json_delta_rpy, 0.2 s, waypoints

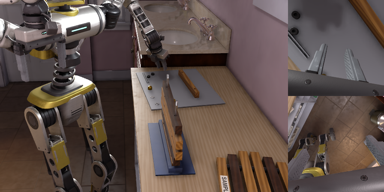R 336 -322 437, 0 0 -100, 0 -100 0, 110. L 113 555 114, 1 43 -90, 100 -3 0, 34. Base. Camera 1054 -799 778, -55 70 -46, 78 62 1

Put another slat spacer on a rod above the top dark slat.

{"right": {"position": {"x": -0.2, "y": 0.7, "z": -0.3}}, "left": {"position": {"x": -38.9, "y": 33.0, "z": -10.0}, "rotation": {"roll": 1.5, "pitch": 0.0, "yaw": 9.0}}, "base": {"forward": -0.4, "left": 0.0, "turn_left": 0.0}}
